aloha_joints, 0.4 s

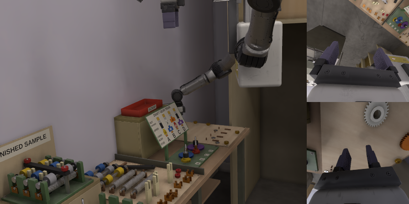R joints 28 60 -53 75 68 -64 -5, 441 -519 83, -1 1 -100, 26 -97 -1, 42. L joints 12 125 12 104 130 -103 19, 327 461 729, 0 0 -100, 0 -100 0, 94. Torso joints 498. Base. Camera 173 1678 756, 18 -95 -23, -98 -17 -7
[0.214, 2.180, 0.204, 1.813, 2.277, -1.799, 0.323, 1.00, 0.482, 1.041, -0.929, 1.309, 1.184, -1.120, -0.081, 0.45, 0.498, 0.000, 0.000, 0.000]

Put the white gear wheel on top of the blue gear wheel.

[0.216, 2.179, 0.202, 1.815, 2.277, -1.799, 0.324, 1.00, 0.675, 0.807, -0.919, 0.795, 1.189, -1.133, -0.390, 0.45, 0.498, 0.000, 0.000, 0.000]
